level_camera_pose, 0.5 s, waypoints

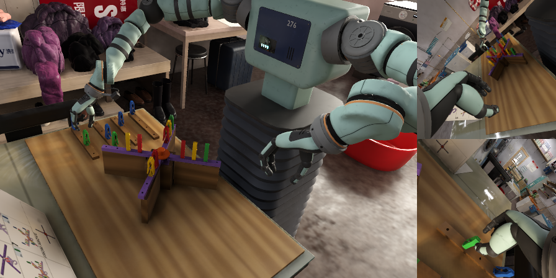R -376 603 920, 0 100 0, -79 0 -61, 15, tips 13 20 104, 13 59 105, 5 36 62. L 174 362 447, 0 100 1, 85 1 -53, 31, tips 12 -18 104, 18 -61 105, 4 -62 105. Base. Camera 703, 5 55 83, 100 -9 0
R406651480500600500421500439015t500500500i500500500m500500500 L543591362500600501585501447031t500500500i500500500m500500500 B500500500

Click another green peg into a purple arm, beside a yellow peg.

R406656480500600500421500439012t500502500i500497500 Li500501500
